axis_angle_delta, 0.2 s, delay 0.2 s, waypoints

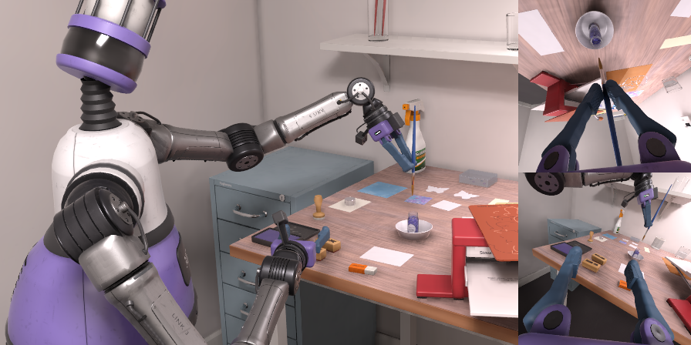R 420 153 122, 35 94 0, 94 -35 0, 71. L 703 383 185, 48 -31 -82, 55 84 1, 6. Camera 249 -1396 769, 5 95 -31, 100 -7 -6

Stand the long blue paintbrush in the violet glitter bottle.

right position: 0.0 0.0 0.0; rotation: 0.51 0.55 0.66 0.6
left position: 0.0 -0.1 -4.6; rotation: 0.38 0.92 -0.05 1.1; gripper: 0.0
